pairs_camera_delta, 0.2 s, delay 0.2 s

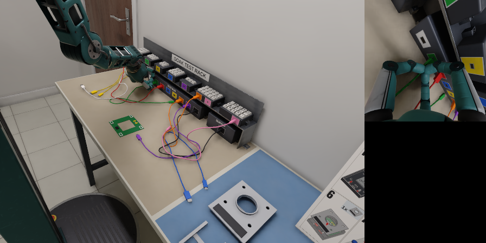R -153 -190 1098, 46 31 83, 87 2 -49, 1, tips 0 -10 135, 5 3 134, -9 5 136. Base. Camera 554, 9 -79 -60

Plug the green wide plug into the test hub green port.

position x=+14 y=-9 z=+9 rotation rx=+0.4 ry=+0.3 rz=-0.2 grip=-1 thumb thumb_x=+0 thumb_y=+7 thumb_z=-5 index index_x=-8 index_y=-5 index_z=-6 middle middle_x=+10 middle_y=-6 middle_z=-7 | base forward=+0 left=+0 turn_left=+0.0
